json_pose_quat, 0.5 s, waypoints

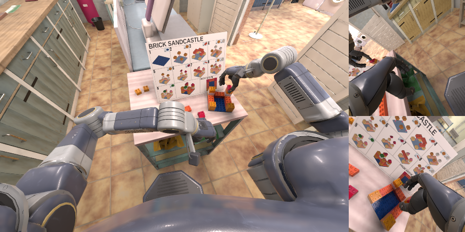R 494 -345 969, 1 0 -100, 97 24 1, 44, tips 15 17 124, 24 76 126, 6 76 126, -10 41 66, -21 39 59. L 251 -146 935, 0 0 -100, -11 99 0, 48, tips 15 -15 124, 24 -78 125, 7 -78 125, -10 -40 66, -21 -40 59. Base. Camera 102 -14 1389, 53 -9 -84, -17 -99 0
{"right": {"position": [0.494, -0.345, 0.969], "rotation": [0.004, 0.616, 0.788, 0.005], "gripper": 0.044, "thumb": [0.015, 0.017, 0.124], "index": [0.024, 0.076, 0.126], "middle": [0.006, 0.076, 0.126], "ring": [-0.010, 0.041, 0.066], "little": [-0.021, 0.039, 0.059]}, "left": {"position": [0.251, -0.146, 0.935], "rotation": [0.001, -0.056, 0.998, 0.000], "gripper": 0.048, "thumb": [0.015, -0.015, 0.124], "index": [0.024, -0.078, 0.125], "middle": [0.007, -0.078, 0.125], "ring": [-0.010, -0.040, 0.066], "little": [-0.021, -0.040, 0.059]}, "base": [0.000, 0.000, 0.000]}

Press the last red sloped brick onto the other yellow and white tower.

{"right": {"position": [0.459, -0.283, 0.962], "rotation": [0.003, 0.352, 0.936, 0.005], "middle": [0.006, 0.076, 0.125], "ring": [-0.010, 0.040, 0.066], "little": [-0.021, 0.039, 0.058]}, "left": {"index": [0.024, -0.079, 0.125], "little": [-0.022, -0.040, 0.059]}}
